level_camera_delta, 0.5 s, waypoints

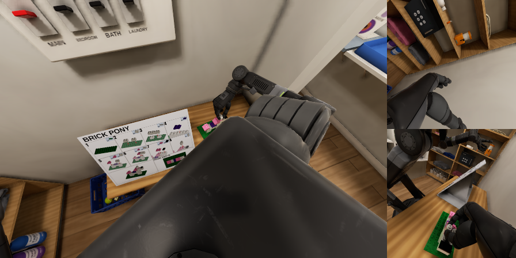R 152 586 385, 7 96 -28, -89 -7 -45, 3, tips 17 35 123, 17 59 125, 7 45 62, -10 43 56, -22 41 51. L -633 309 78, -52 -14 84, 81 -40 44, 96, tips 15 12 123, 21 -106 124, 4 -106 125, -13 -107 122, -28 -104 102. Base. Head -44 62. Camera 1437, 0 88 47, 100 0 0

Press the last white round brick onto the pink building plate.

R501499501500500500497t501514495i502485494m500500500r500500500l500500500 L501500501500500500500 B500500500 E501500
